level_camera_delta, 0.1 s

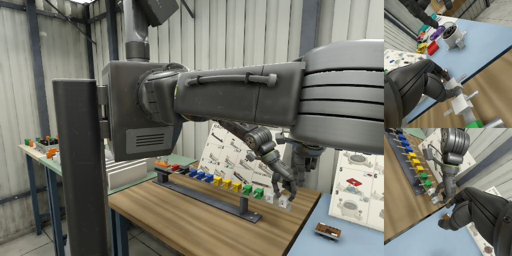R 284 240 567, 0 100 0, 25 0 97, 20, tips 12 17 105, 12 62 105, 6 36 62, -8 34 55, -18 33 49. L 294 340 669, 1 100 -1, -77 1 64, 12, tips 12 -24 103, 12 -60 105, 6 -38 53, -9 -36 47, -18 -35 43. Base. Camera 454, 0 17 99, 100 1 0

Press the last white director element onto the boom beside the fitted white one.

R500500500500500500499t500500500i500499499m500500499l500500499 L492475513500499500504t500504500i500493500m500500501r500501501l500500500 B500500500
